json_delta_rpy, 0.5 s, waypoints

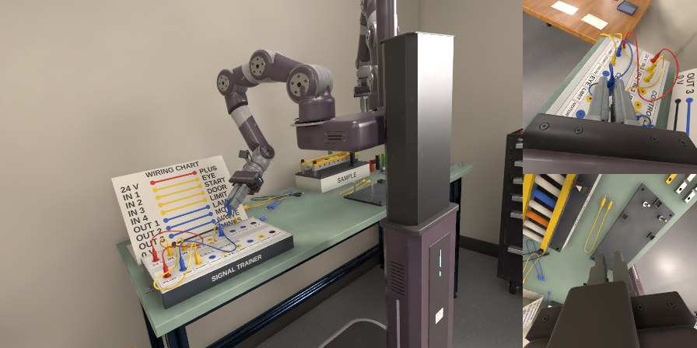R 300 -399 1179, 1 0 -100, -70 -71 -1, 13. L 191 422 981, -29 81 -52, 94 34 1, 10. Base. Camera -532 777 1240, 82 -54 -22, -57 -82 -12

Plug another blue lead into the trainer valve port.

{"right": {"position": {"x": 0.1, "y": -0.1, "z": -0.1}}, "left": {"position": {"x": -2.9, "y": 3.6, "z": -11.2}, "rotation": {"roll": 0.0, "pitch": 0.3, "yaw": 0.1}, "grip": 0.00}, "base": {"forward": 0.1, "left": -0.1, "turn_left": 0.0}}
